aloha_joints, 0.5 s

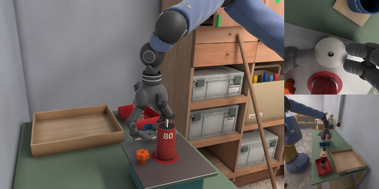R joints 130 23 -121 103 -68 32 -51, 750 -82 936, 0 0 -100, -79 -61 0, 43, tips 0 -36 159, 15 30 160, -15 30 160. Torso joints 467. Camera 727 656 1338, 7 -94 -34, -100 -8 2
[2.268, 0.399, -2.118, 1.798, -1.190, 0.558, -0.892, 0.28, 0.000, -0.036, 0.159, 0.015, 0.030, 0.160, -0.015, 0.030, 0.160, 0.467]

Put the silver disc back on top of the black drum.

[2.385, 0.358, -2.123, 1.736, -1.237, 0.707, -1.173, 0.18, 0.000, -0.031, 0.158, 0.015, 0.026, 0.159, -0.015, 0.026, 0.159, 0.467]
